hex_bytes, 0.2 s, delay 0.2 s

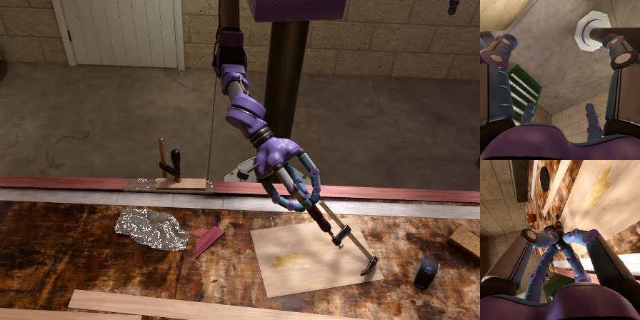R 201 810 702, 59 51 -62, 26 61 75, 17, tips 0 -17 178, 19 3 178, -1 20 178, -18 0 178. L 647 544 1360, 0 100 0, -99 0 -16, 195, tips 0 110 179, 110 0 179, 0 -110 179, -110 0 179. Camera 942, 3 69 72, 100 -4 0

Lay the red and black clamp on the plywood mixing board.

8E48B981D7F4808808FD98008008007F97F07FB80080080080080D800800800800800800800000800800800800800800800800800800800800
